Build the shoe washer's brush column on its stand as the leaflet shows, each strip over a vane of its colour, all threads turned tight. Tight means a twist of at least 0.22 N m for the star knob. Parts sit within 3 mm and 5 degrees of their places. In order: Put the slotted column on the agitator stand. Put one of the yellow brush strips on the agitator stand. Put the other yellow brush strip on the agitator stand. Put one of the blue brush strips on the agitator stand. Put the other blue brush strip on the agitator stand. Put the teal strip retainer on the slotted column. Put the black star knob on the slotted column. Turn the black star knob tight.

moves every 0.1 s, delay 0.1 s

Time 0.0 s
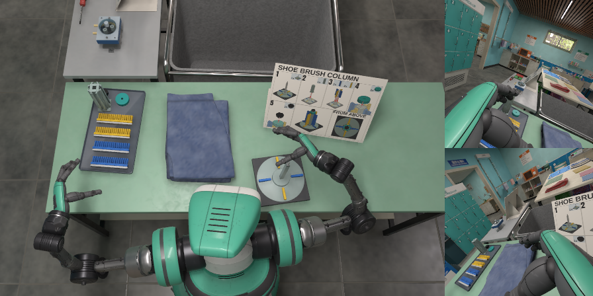C569 R550807371409541500498494600096t515488623i521606624m504606625r487607622l472604602e630863321 L396795341563544564560524424096t515512623i521394624m504394625r487393622l472396602e381865277

hold
R500498499 L500498499
R500494498e499495500 L500494498e500495501
R501488498501500500500e499491499 L501488497501500500500e501490501
R501484497e499486497 L501484497e502486499
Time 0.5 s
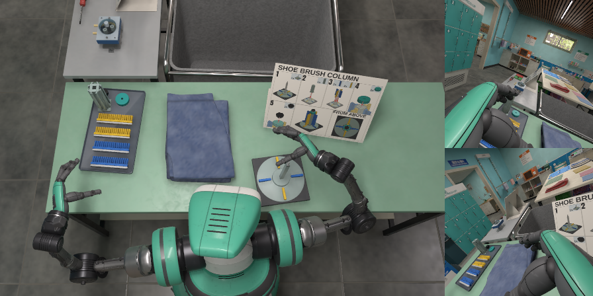C569 R550804370409541500498494600096t515488623i521606624m504606625r487607622l472604602e630861321 L396792340563544564560524424096t515512623i521394624m504394625r487393622l472396602e381862277

R500481498e499482495 L500481498e502482497
R500477499e499477494 L500477498e502477496
R501473499e500473493 L500474498e502474496
R501473499e501471493 L500473499e502473496
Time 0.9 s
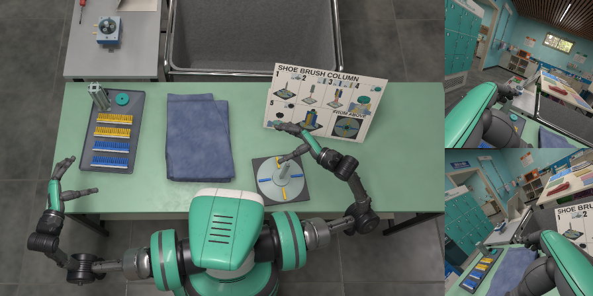C569 R550794369409541500497493600096t515488623i521606624m504606625r487607622l472604602e630851319 L396783339563543564560524424096t515512623i521394624m504394625r487393622l472396602e382852276

R500474499e501473493 L500474500501500500500e502475495
R500478500501500500500e500476493 L500478500e503478495
R500479501e500478493 L500479500e503479496
R500479500e500477494 L501479500e502478496
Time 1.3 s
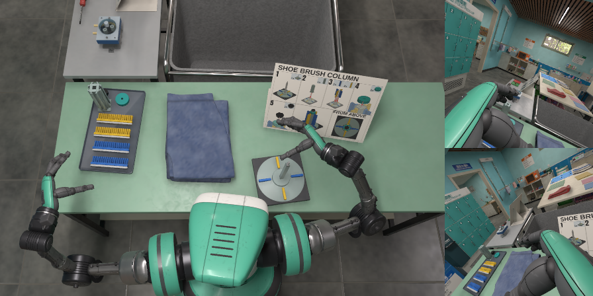C569 R550784369409541500497493600096t515488623i521606624m504606625r487607622l472604602e630839316 L396772339563543564560525424096t515512623i521394624m504394625r487393622l472396602e383842274

R500480500e500478495 L500480500e502479496
R500481500e499480495 L500481500e502480496
R500479500e500478495 L500479501e502478496
R500479500e500477494 L500479500e502478496
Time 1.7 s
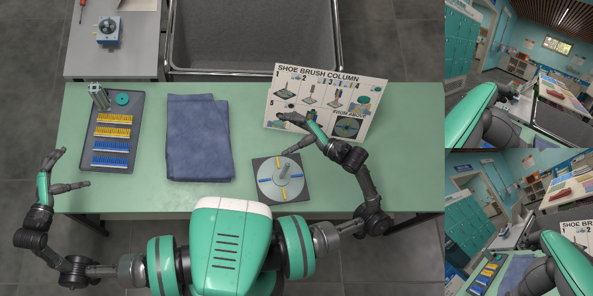C569 R550776369409541500497493600096t515488623i521606624m504606625r487607622l472604602e630832314 L397765339563543564560525424096t515512623i521394624m504394625r487393622l472396602e384835273

R500481500e500479494 L500481500e503480497
R500480500e500478495 L500480500e502479497
R500482501e500480496 L500482501e502480497
R500482501e500480496 L500482501e502481497
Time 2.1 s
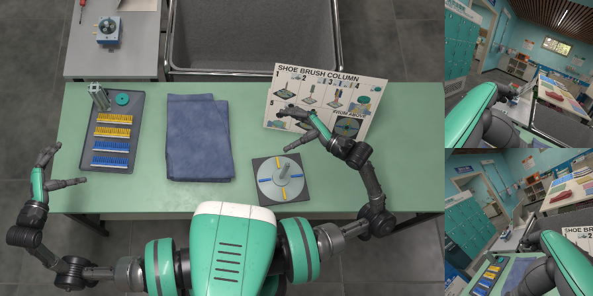C569 R550767369409541500497493600096t515488623i521606624m504606625r487607622l472604602e630822312 L397756339563543564560525424096t515512623i521394624m504394625r487393622l472396602e385826271

R500480501e500478496 L500481501e502479497
R500480500499501500500e500478495 L500480500e502479497
R500480500e500479495 L500480500e502479497
R500479500e500477496 L500479500499500500500e501477497
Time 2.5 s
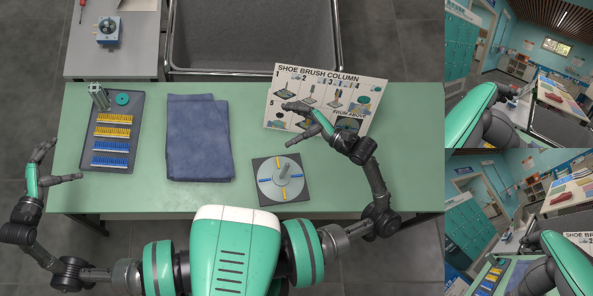C569 R550759370409541501498493600096t515488623i521606624m504606625r487607622l472604602e630813310 L397748340563543564560525424096t515512623i521394624m504394625r487393622l472396602e385818270

R500479501e500477496 L499479501e501477498
R500480501e500478496 L499479501e502479498
R500479501e500478497 L500479501e502479498
R500480501e500478497 L500479501e501479498
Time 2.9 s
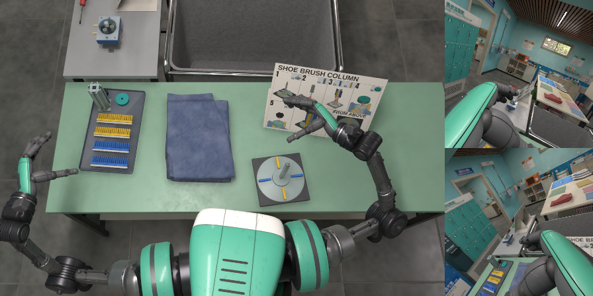C569 R550749370409541500498494600096t515488623i521606624m504606625r487607622l472604602e630801308 L396738340563544564560524424096t515512623i521394624m504394625r487393622l472396602e386805268

R500481501e500479497 L500481501e501480498
R500482501e499480498 L500482501e502481499
R500483501e498483498 L500483501e503483500
R500487501e497486498 L500486501e504486501
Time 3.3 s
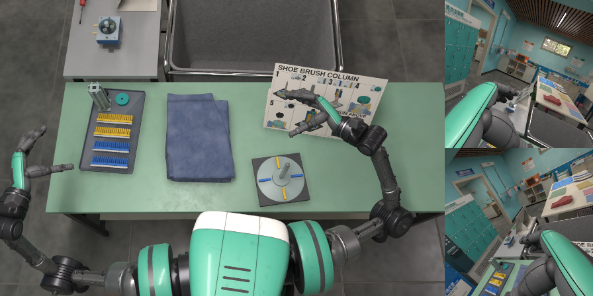C569 R550741370409541500498494600096t515488623i521606624m504606625r487607622l472604602e629792307 L396730340563544564560524424096t515512623i521394624m504394625r487393622l472396602e387797268

R500491501499500500500e498491499 L500492501e503491502
Le502497502
hold
hold
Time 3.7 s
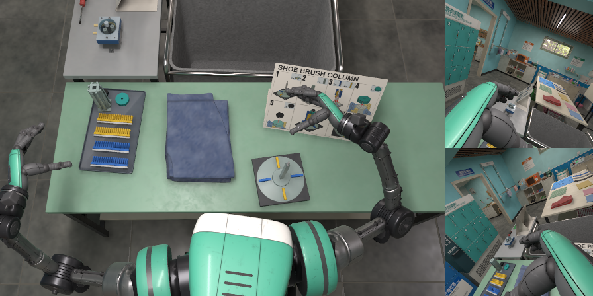C569 R550740371409541500498495600096t515488623i521606624m504606625r487607622l472604602e628790307 L396728341563544564560524424096t515512623i521394624m504394625r487393622l472396602e388795269

hold
hold
hold
hold
Li501500500r500513502l500503502
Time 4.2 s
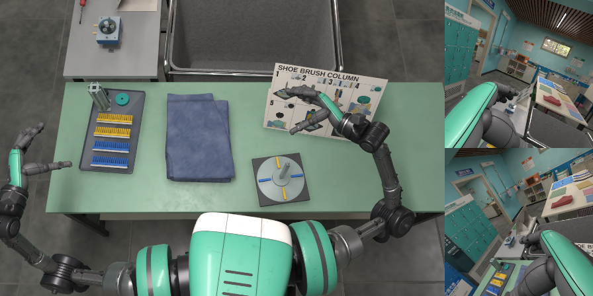C569 R550739371409541500498494600096t515488623i521606624m504606625r487607622l472604602e629790307 L396728341563544564560524424096t515512623i521394624m504394625r487393622l472396602e388795268

Li502500500m501500500r501546492l502524507
Lm502500500r502562468l506556494
Li502500500r502551450l507562465
Lr501522456l504540454
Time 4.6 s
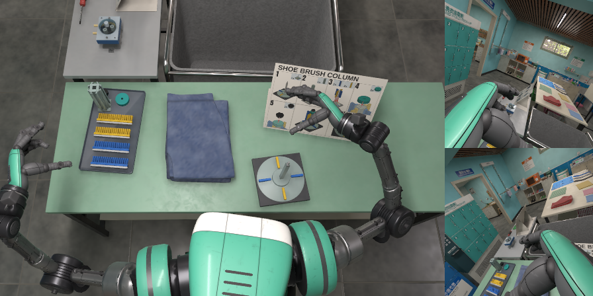C569 R550739371409541500498494600096t515488623i521606624m504606625r487607622l472604602e629790307 L396728341563544564560524424096t515512623i523395624m506394625r489456593l477450597e388795268

Lr501505477l502511463
L500499500l501500487
Lr501500498
Lr500500498l500500498
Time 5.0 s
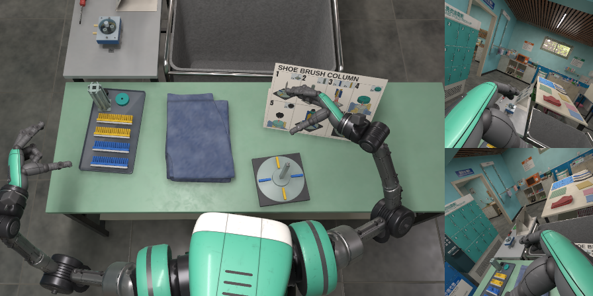C569 R550739371409541500498494600096t515488623i521606624m504606625r487607622l472604602e629790307 L396728341563544564560524424096t515512623i524395624m506394625r490460570l479462562e388795268

Ri501500500r500487501l500497502 Lr500500498l500499497
Ri502500500m501500500r500460494l502476507 Lr500500498
Rm502500500r502439468l506444494 Lr500500498
Ri502500500m502500500r503448451l507438465 Lr500500498
Rr502474452l505460454
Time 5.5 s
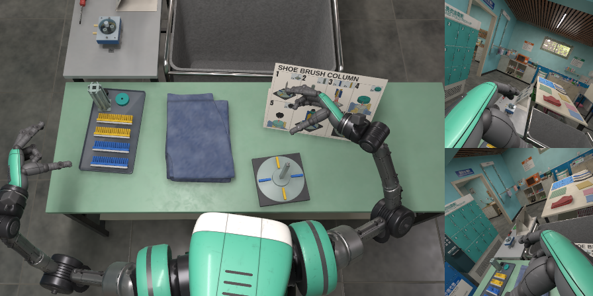C569 R550739371409541500498494600096t515488623i523605624m505606625r488554605l475563606e629790307 L396728341563544564560524424096t515512623i524395624m506394625r490460567l479461560e388795268

R500500500r501494473l502489463
Rr500500490l500500487
Rl501500497
Rr500500499l501500498 B500502494
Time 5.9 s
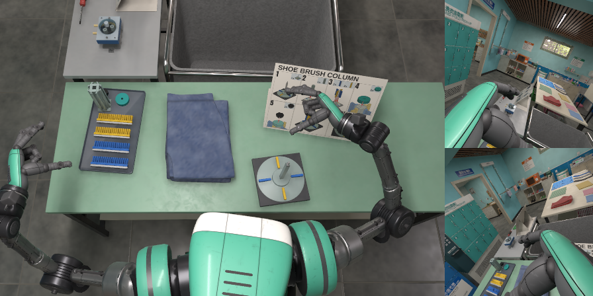C569 R550739371409541500498494600096t515488623i524605624m506606625r490540567l479538562e629790307 L396728341563544564560524424096t515512623i524395624m506394625r490460566l479461559e388795268

Rl501500498 B501508481
B503514465
Rl500501499 B504520451
B505524440
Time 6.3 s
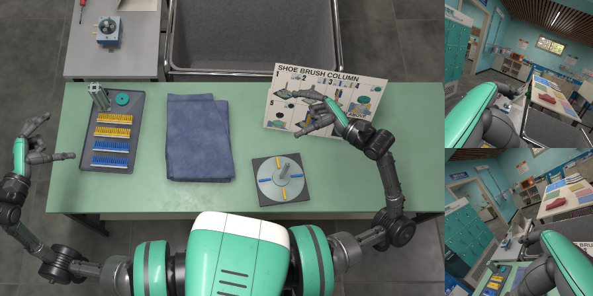C569 R554739367409541507505494600096t515488623i524605624m506606625r490540566l479538561e628790301 L399727349568544559554524420096t515512623i524395624m506394625r490460566l479461559e385795275

B505527433
B506527432
B506525435
B505522443
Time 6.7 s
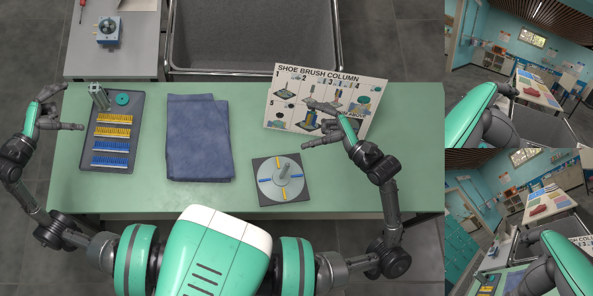C569 R561739358412541524524494597096t515488623i524605624m506606625r490540566l479539560e622790279 L405728370578544545538524411096t515512623i524395624m506394625r490460566l479461559e379795300

B503517456
B502511472
B501505488
B500502497
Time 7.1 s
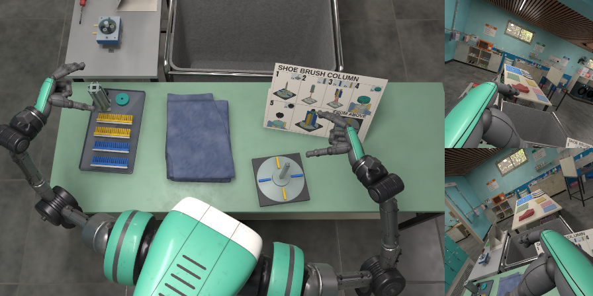C569 R565739353416541534535494593096t515488623i524605624m506606625r490540566l479539560e615790265 L412728383583544536527524407096t515512623i524395624m506394625r490460566l479461559e377795318

B500501498
B500501497
B500502495
B500503494
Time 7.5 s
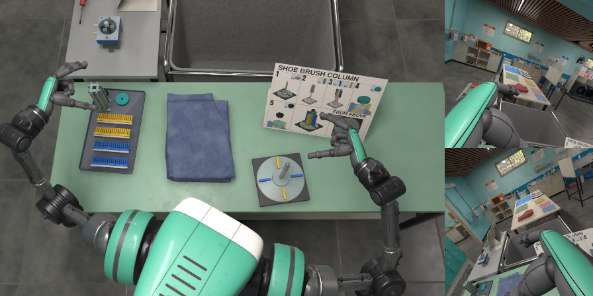C569 R566739352416541535536494593096t515488623i524605624m506606625r490540566l479539560e615790263 L413728383583544535527524407096t515512623i524395624m506394625r490460566l479461559e377795319

B500503492
B501503491
B501504489
B501505488
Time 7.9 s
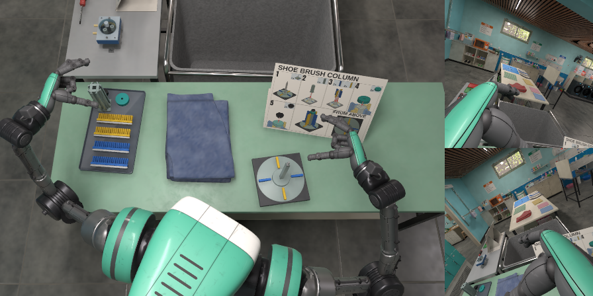C569 R567739350417541538539494592096t515488623i524605624m506606625r490540566l479539560e613790260 L415728386584544532524524406096t515512623i524395624m506394625r490460566l479461559e377795323

B501505487
B501506486
B501506485
B501507484
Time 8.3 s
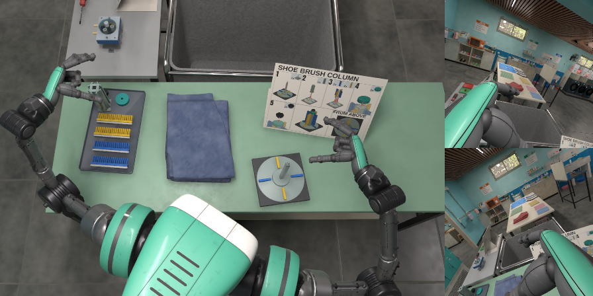C569 R568739348418541541543494590096t515488623i524605624m506606625r490540566l479539560e610790256 L417728390585544529520524405096t515512623i524395624m506394625r490460566l479461559e378795329

B501507483
B501507482
B501506482
B501507482
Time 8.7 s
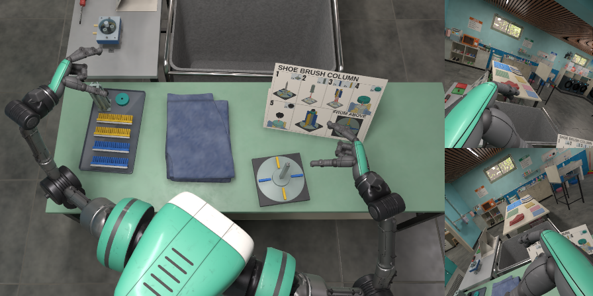C569 R569739345421541545547494588096t515488623i524605624m506606625r490540566l479539560e607790251 L421728395587544524515524404096t515512623i524395624m506394625r490460566l479461559e378795336

B501507483
B501507483
B501507482
B501507482
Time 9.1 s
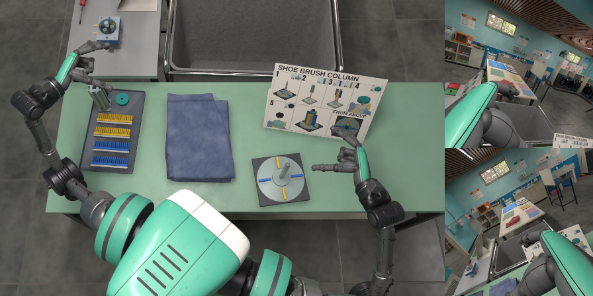C569 R571739342423541549551494586096t515488623i524605624m506606625r490540566l479539560e604790247 L425728399588544520510524404096t515512623i524395624m506394625r490460566l479461559e379795341

B501507483
B501507484
B501507484
B501506485
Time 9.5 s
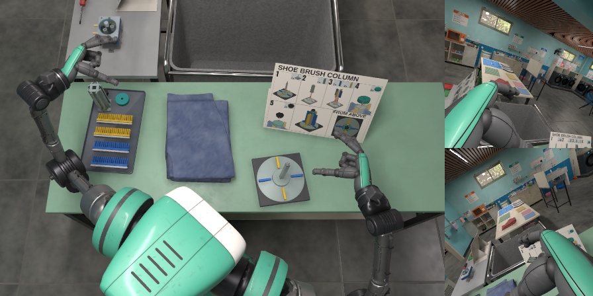C569 R571739339425541553555494583096t515488623i524605624m506606625r490540566l479539560e600790242 L429728403588544516506524403096t515512623i524395624m506394625r490460566l479461559e380795348

B501505486
B501505487
B501505488
B501504490
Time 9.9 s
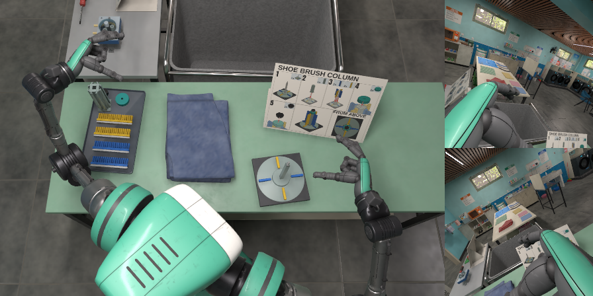C569 R572739337428541556559494581096t515488623i524605624m506606625r490540566l479539560e596790239 L432728406589544512501524403096t515512623i524395624m506394625r490460566l479461559e381795353

B501503491
B500503492
B500503493
B500502495
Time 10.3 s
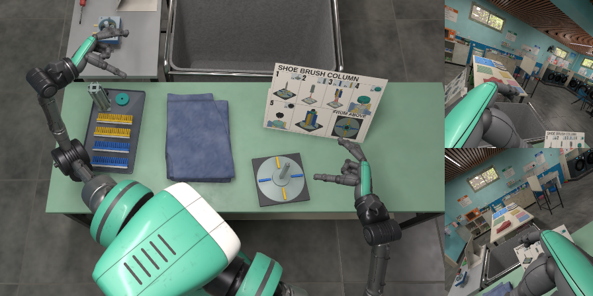C569 R573739335429541558561494579096t515488623i524605624m506606625r490540566l479539560e594790236 L435728409589544510499524403096t515512623i524395624m506394625r490460566l479461559e383795358

B500501497
hold
hold
hold
hold
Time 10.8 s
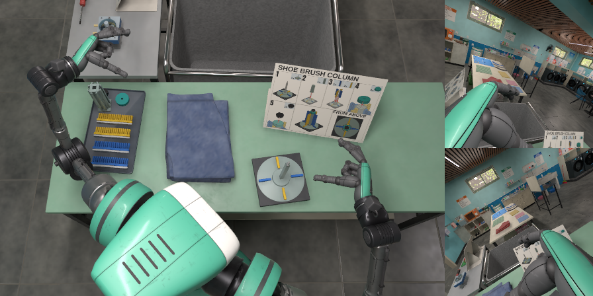C569 R573739334430541558562494579096t515488623i524605624m506606625r490540566l479539560e593790235 L435728409589544509498524403096t515512623i524395624m506394625r490460566l479461559e383795358

hold
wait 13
R501506500t500505501i500492501m500494500 L497505501499498501500t500495501i500508501m500506500
R501514501499499499500t500511501i500486501m500489500 L493513503497495503500t500489501i500514501m500511500
R502526502498499498500t500511501i500486501m500488500 L488523505495491505500t500489501i500514501m500512500
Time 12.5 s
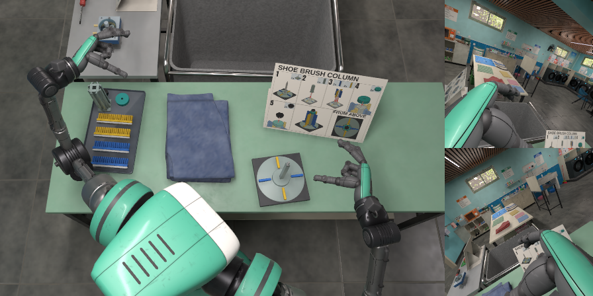C569 R573741334430541558561494579096t515490624i524601625m506603625r490540566l479539560e593791235 L434729409589545511500523403096t515510624i524399625m506397625r490460566l479461559e383796358

R504536502497499497500t500513500i500489500m500488500 L483532507493488507500t500487500i500505500m500512500
R505546502496498496500t500512500i500489500m500488500 L479541508491484509500t500495500i500504500m500505500
R505552503496498495500t500513500i500489500m500488500 L476547510490481510500t500495500m500505500
R506554503496498495500t500506500i500496500m500490500 L475549510490479509500t500492501i500505500m500504500r500499499
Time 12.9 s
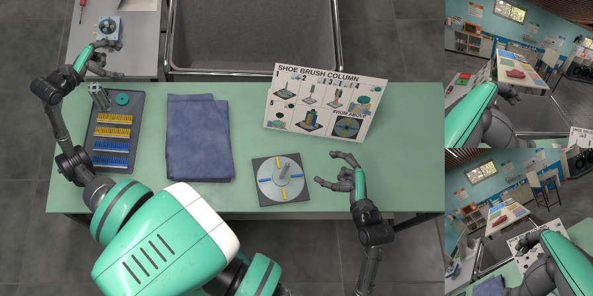C569 R575758335430547554559495580065t515506624i524584626m506588625r490540566l479539560e588801235 L426745413580556522518513402072t515497624i524410626m506409625r490460566l479461559e383802354

R506555503496498496500t500505500i500497500m500495500 L475550510491478508500t500498500i500501500m500502500
R506555503495498496500t500499500m501500500 L475550511493477507500t500494500i500502500m500502500
R506555504495498495500t500508499i500494499m500497499r500500499l500500499 L475550511494477507500t500503500i500499500m500499500
R506555504495498495500t500501500i500499500m500498500r500501500 L475550510495477506500t500502500
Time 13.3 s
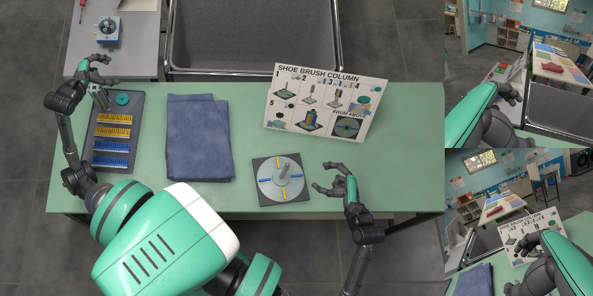C569 R578786337432555548556497583053t515512624i524579625m506581625r490540566l479539560e577815231 L413770418561568540551505414064t515492625i524413626m506412625r490459566l479461559e385816343

R505555503496498495500t500506500i500497500m500497500 L475551510496476504500e504524467
R506555503496498495500t500499500i500502500m500500501 L475551511498476502500e506522465
R506554503495498496500 L475551511499476502500
R505548503496498496500m500501500l500500501 L475551511501475501500
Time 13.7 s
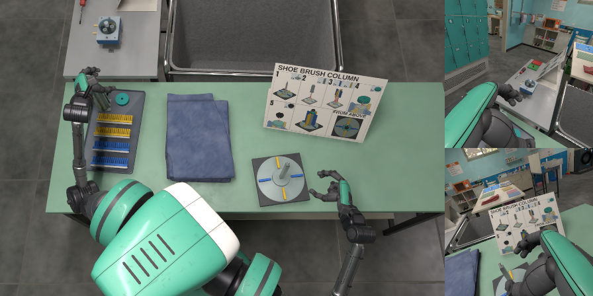C569 R580807337434562543553498585048t515516624i524578625m506579626r490541566l479539559e572820228 L402789423544572554575504434068t515494625i524412626m506411625r490459566l479461559e387823332

R504541503497499496500 L476552512502475500500
R503529502498499497500 L476552512504476498500e518517474
R502519501r500499500 L476553512505476497500e520515478
R501509501499500499500 L475553511507476497500e525515483
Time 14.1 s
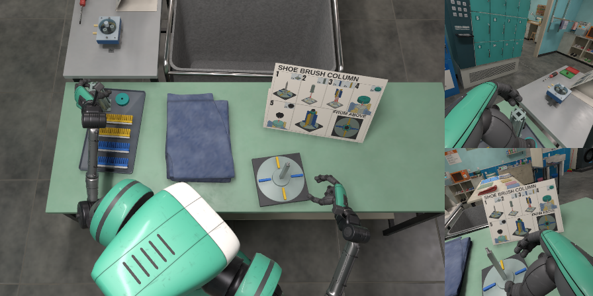C569 R581824338436566538551500586050t515514624i524579625m506580625r490541566l478539560e568822226 L389814428520569570595505469068t515495625i524412626m506411625r490459566l479461559e396833317

L476552511508477496500e528514489
L479548511508480496500e527512495
L482540510507483496500e524509500
L488529507506488497500
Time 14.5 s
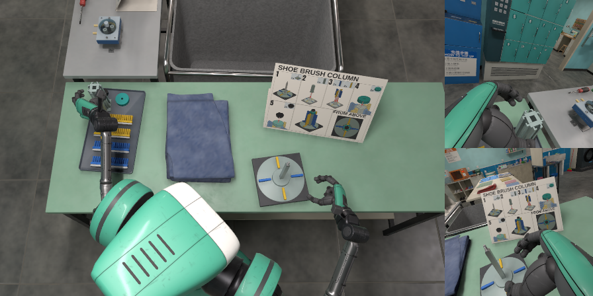C569 R581824338436567538551500586050t515514624i524579625m506580625r490540566l478539560e568822226 L380832432502561579600502495068t515495625i524412626m506411625r490459566l479461559e404837314

L493518505504492498500
R500500499 L497509503502496499500
L499503501
hold
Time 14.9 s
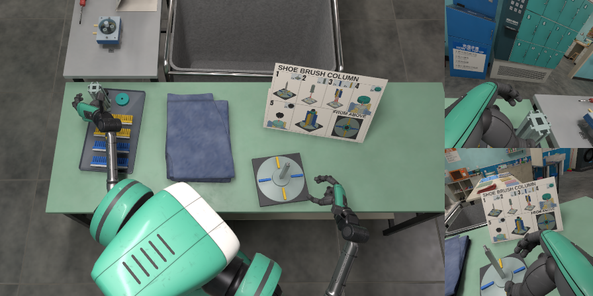C569 R581824338436567538551500586050t515514624i524579625m506580625r490540566l478539560e568822226 L377839434496557582600500505068t515495625i524412626m506411625r490459566l479461559e410839315

hold
L501505505
L501511509
L501515514499501500500
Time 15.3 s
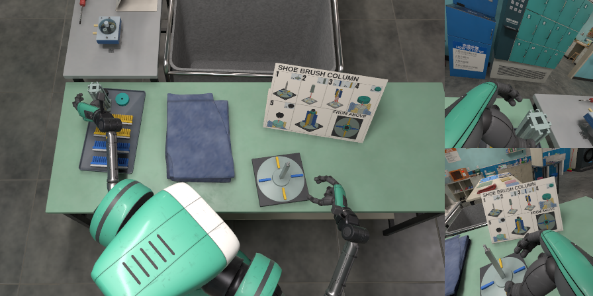C569 R581824338436567538551500586050t515514624i524579625m506580625r490540566l478539560e568822226 L377842436496557582600500505068t515495625i524412626m506411625r490459566l479461559e411839316

L501517517
L500515517
L499512516e498497512
L499509513
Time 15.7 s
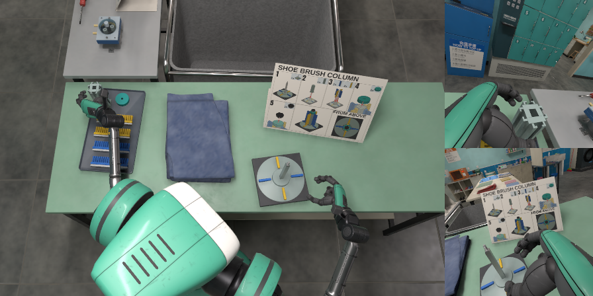C569 R581824338436567538551500586050t515514624i524579625m506580625r490540566l478539560e568822226 L377848443496558581600500505068t515495625i524412626m506411625r490459566l479461559e411838322

L500506509
L500502504
hold
hold
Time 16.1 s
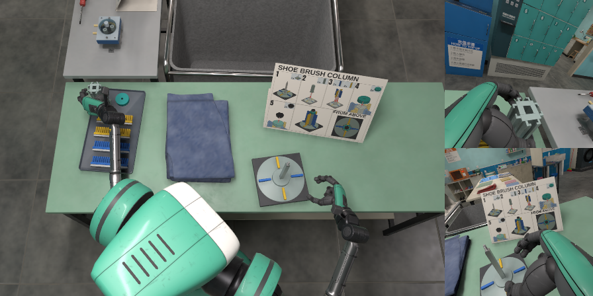C569 R581824338436567538551500586050t515514624i524579625m506580625r490540566l478539560e568822226 L377850445496558581600500505068t515495625i524412626m506411625r490459566l479461559e411838324

hold
L500500500t500498500i500502500m500503500
Lt500493500i500507500m500508500
Lt500489500i500511500m500512500
Lt500489500i500511500m500512500
Lt500490500i500512500m500512500
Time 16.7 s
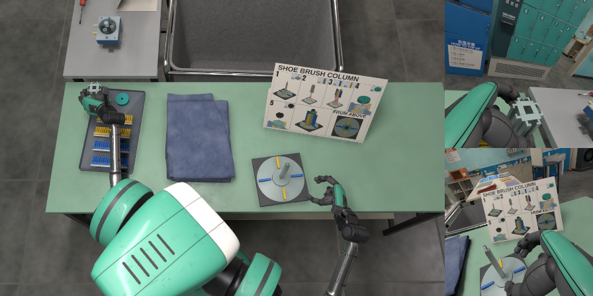C569 R581824338436567538551500586050t515514624i524579625m506580625r490540566l478539560e568822226 L377850445496558581600500505049t515486625i524422626m506422625r490459566l479461559e411838324

Lt500499500i500504500m501500500
Lt501489498i499505499m500505498r500500499l500500499
L500500500t502474494i498510497m500510496r500500497l500500497
L500499500t503465490i498516496m499516494l501500497
L500496500t503468491r500500497
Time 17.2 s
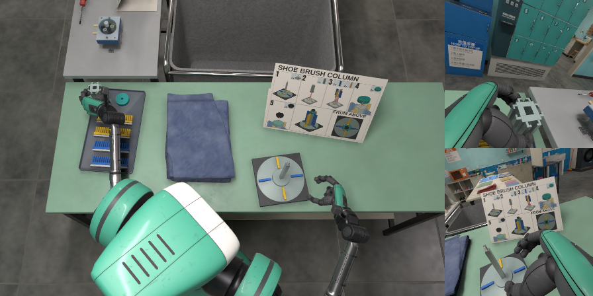C569 R581824338436567538551500586050t515514624i524579625m506580625r490540566l478539560e568822226 L377850445496558581600500504045t515484624i524424625m506423625r490459565l479461558e411838324

L500491500t503467490i499519496m499519494r500500497l501499497
L500482500t503467491
L500476500r500500497
L500473499m500518495r500500497l500500498
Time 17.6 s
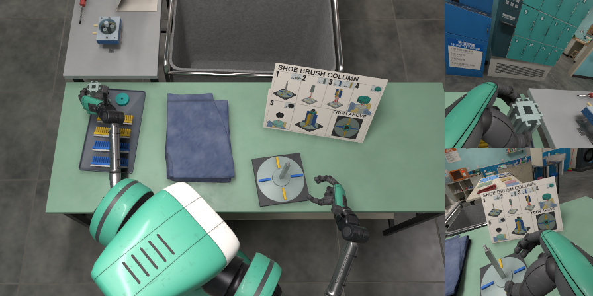C569 R581824338436567538551500586050t515514624i524579625m506580625r490540566l478539560e568822226 L377846445496558581600500505044t515483624i524424625m506424625r490460561l479460555e411838324

L500474499500501500500
L500480500e494498504
L500487500m499518494r500499498l500499498e495498503
L500494500
